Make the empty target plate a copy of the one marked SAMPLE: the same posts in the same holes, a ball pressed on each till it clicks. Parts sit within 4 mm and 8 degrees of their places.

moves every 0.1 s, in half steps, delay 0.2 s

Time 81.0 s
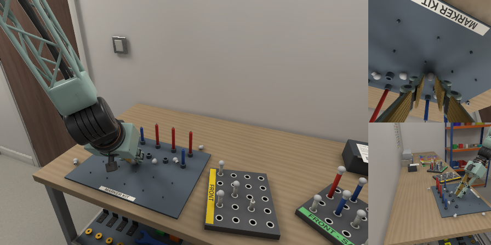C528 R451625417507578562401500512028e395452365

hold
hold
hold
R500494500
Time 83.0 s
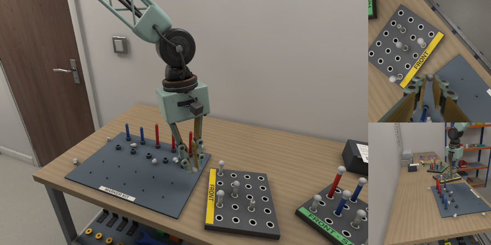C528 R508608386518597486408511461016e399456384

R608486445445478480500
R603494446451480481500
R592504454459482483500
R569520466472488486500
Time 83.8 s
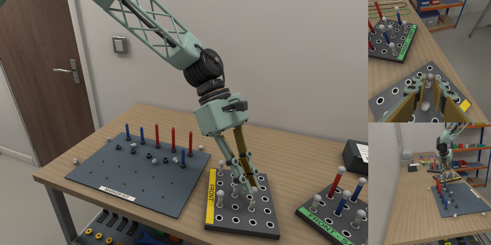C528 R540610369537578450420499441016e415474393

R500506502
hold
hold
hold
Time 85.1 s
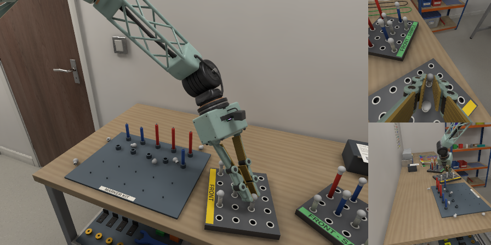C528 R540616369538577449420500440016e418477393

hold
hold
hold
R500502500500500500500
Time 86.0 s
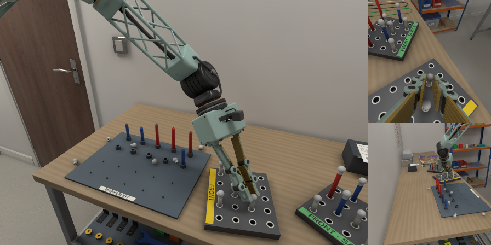C528 R540616369539576449420500440016e417477394

hold
hold
R500500500500500500511
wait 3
R500496502
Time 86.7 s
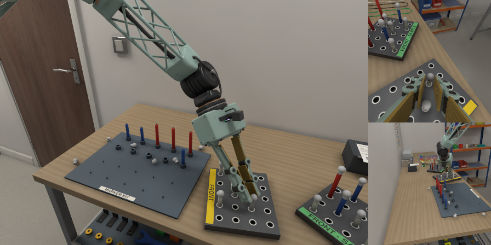C528 R540616369539576449420500440028e417477394

R497480505503502503500
R489462512507504506500
R477448524514506509500
R463446537524510513500
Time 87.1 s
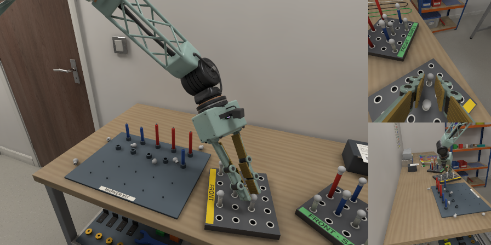C528 R540613370538577449420500440028e417476394

R453452549529512518500
R442462559533512519500
R432472569533512519500
R425476574531512519500
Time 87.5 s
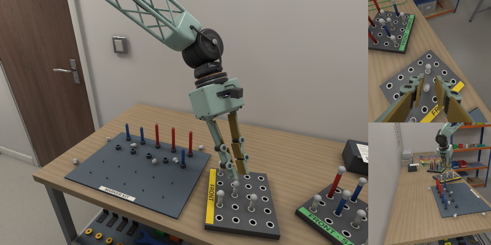C528 R531602379527588461416502446028e410468392

R424486578529510518500
R422492577527510518500
R423496575527510518500
R425502574528512520500
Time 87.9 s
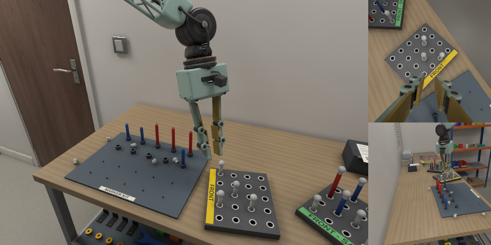C528 R512597397514597480411504455028e400458392

R433510565528510520500
R446518554525508516500
R464526533516506512500
R480528518
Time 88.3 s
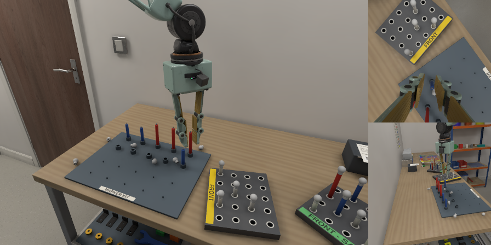C528 R498599412503600496408501462028e396455392

R492526509
R498516502
R500508498
hold
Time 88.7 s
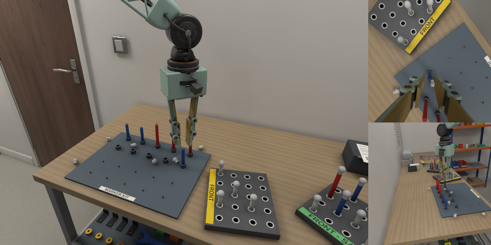C528 R495604414500600499407500463028e397456392

hold
R500502500
R500512500
R500524500
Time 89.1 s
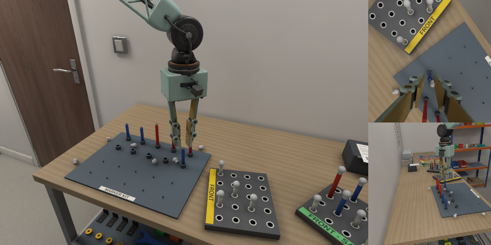C528 R495604414500600500407500463028e398457392

R500532500
R500532500
R500526500
R500518500
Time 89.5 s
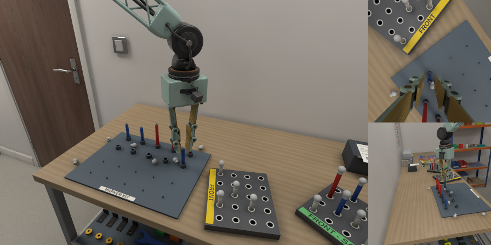C528 R495610414500600500407500463028e400458392

R500510500
hold
R500502500
R500500500500500500472
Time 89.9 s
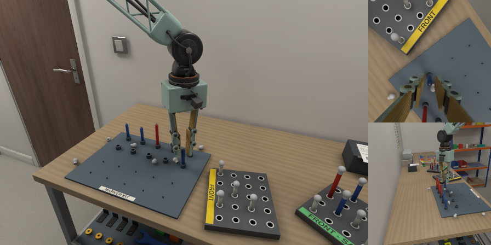C528 R495613414500600500407500463028e402460393

hold
hold
hold
hold
hold
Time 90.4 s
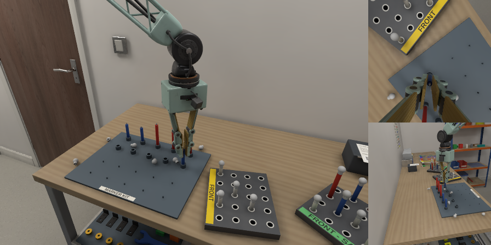C528 R495613414500600500407500463011e402460393

R500496500
R500474500
R502452498
R514440491
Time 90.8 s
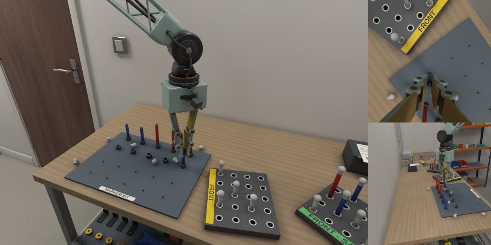C528 R495613414500600500407500463010e401459393

R533444480
R557454463
R578466449
R590480442
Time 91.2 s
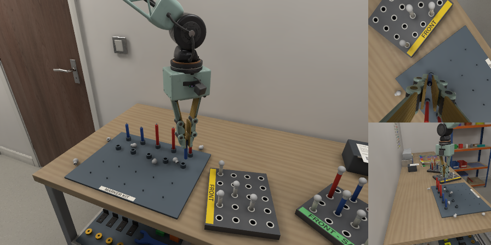C528 R500600411500600500407500463010e401458389

R593488440500500498500
R595498440
R592510442
R578534451
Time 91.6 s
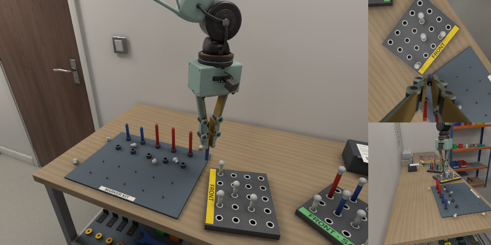C528 R517595400498600500407498463010e410467384

R559550462
R535552479
R514544491
R502532498
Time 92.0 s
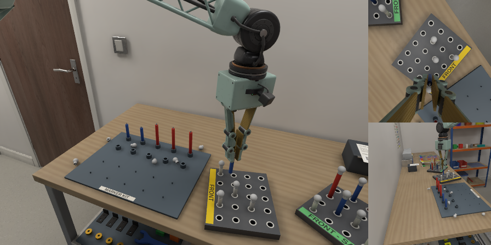C528 R535602389498600501407498463010e424483379

R500520500
R500508502
hold
hold
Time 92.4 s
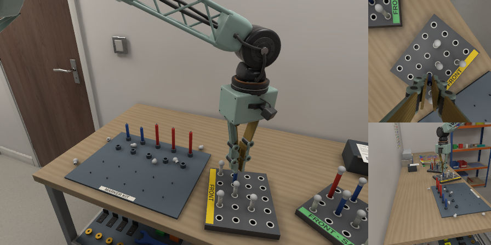C528 R536608388500600500407500463010e425484379

hold
R500504500
R500508498
R500510500
R500508500
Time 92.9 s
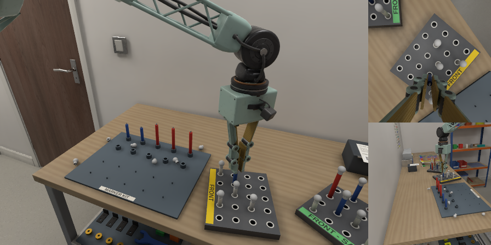C528 R536608388500600500407500463010e425484379

R500508500
R500510500
R500512500
R500512500
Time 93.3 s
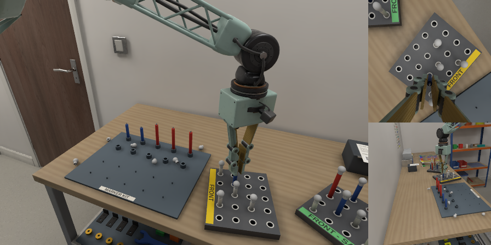C528 R536611388500600500407500463010e426485379

R500512500
R500510500
R500506500
hold
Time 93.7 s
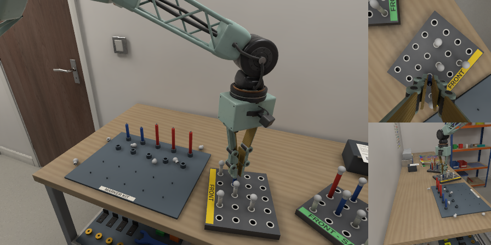C528 R536613388500600500407500463010e426486379

hold
R500500500500500500518
hold
hold
hold
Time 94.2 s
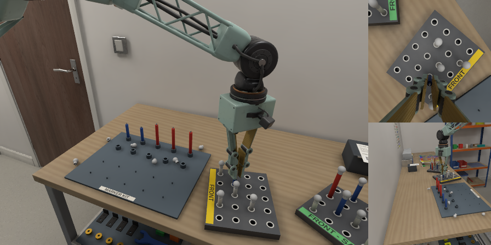C528 R536614388500600500407500463011e426486379

hold
hold
R500494500
R500474500
R498452502
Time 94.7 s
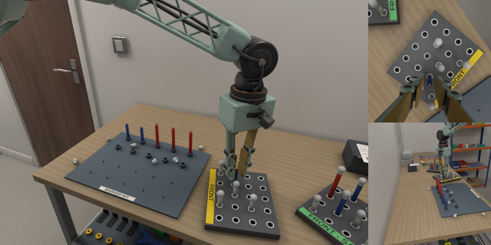C528 R536614388500600500407500463028e426486379

R490444508
R475448519
R453458537
R434464551
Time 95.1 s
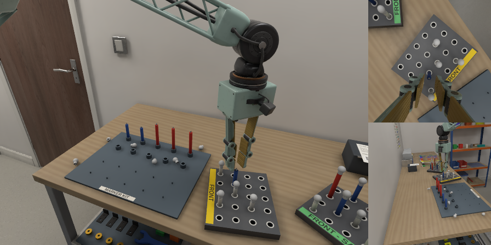C528 R533603390500600500407500463028e422479380

R420472559
R417480562
R417486564
R414488566
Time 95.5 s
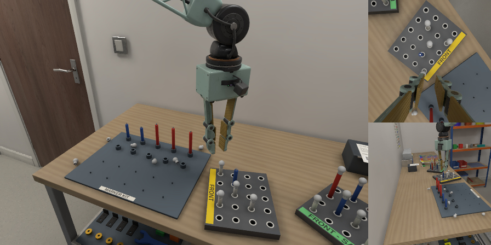C528 R517596402502600500407501463028e408465386

R414488566
R417488564
R417490564
R415490564
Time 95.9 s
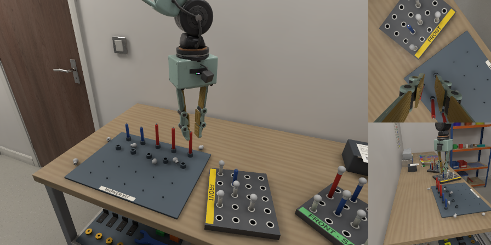C528 R498594417502600500407502463028e395454393

R415490564
R417490564
R416494566
R416498566
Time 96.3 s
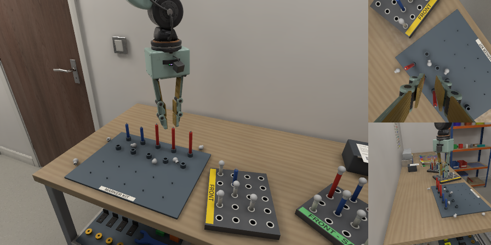C528 R482592429502600499407502463028e385448397

R417506564
R422516561
R436532552
R453544537
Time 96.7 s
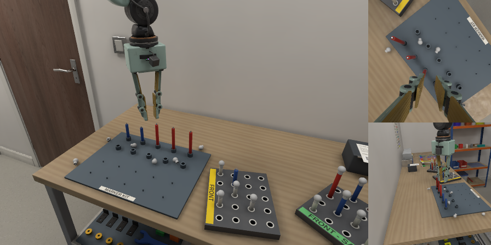C528 R463593443502600499407501463028e374442403

R473546521
R488536510
R498524502
R500516500
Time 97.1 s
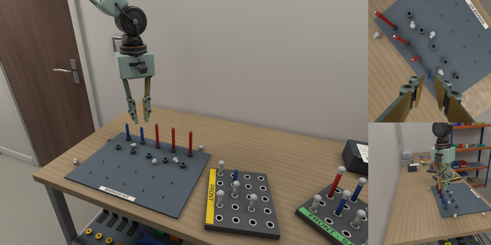C528 R454602451501600499407500463028e372443409

hold
hold
hold
hold
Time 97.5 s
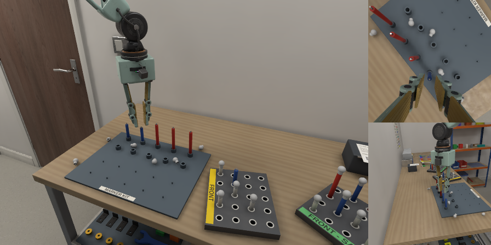C528 R454604451500600500407500463028e373443409

R500514500
R502526500
R502534500
R500530500
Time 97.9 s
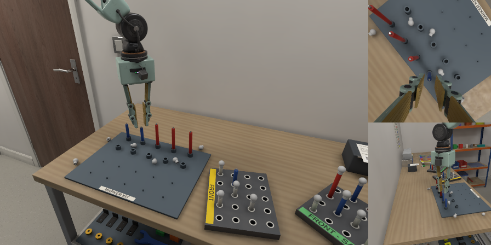C528 R454607451500600500407500463028e375445410

R500524500
R500518500
R500512500
R500506500500500500472
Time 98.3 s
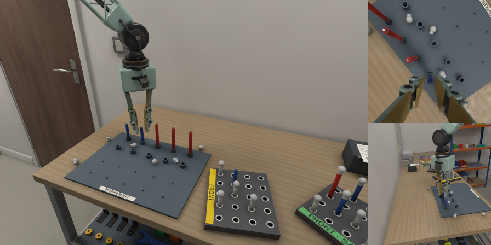C528 R454613451500600500407500463028e378447412

hold
hold
hold
hold
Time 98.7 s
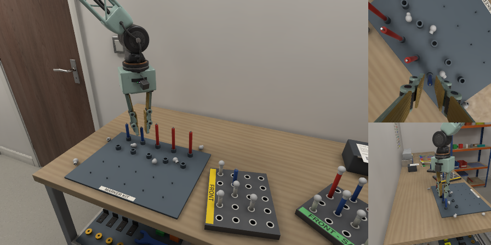C528 R454613451500600500407500463017e378447412

hold
R500496500
R500470500
R500442498
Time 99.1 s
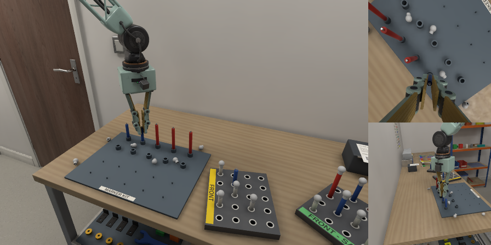C528 R454613451500600500407500463010e378447412

R513426486
R531430470
R556444447
R577458426
